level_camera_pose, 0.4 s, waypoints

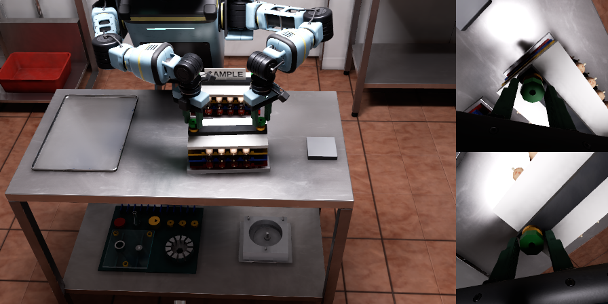R -145 1065 1273, 0 100 0, 83 0 -56, 39. L 76 1063 1274, 0 100 -1, -81 0 -58, 39. Base. Camera 1228, -2 69 73, 100 3 0
R464766568500600500583500444039 L519766568500600499419500442039 B500500500

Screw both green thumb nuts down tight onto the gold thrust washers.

R464766568500600500594500533039 L519766568500600499499499400039
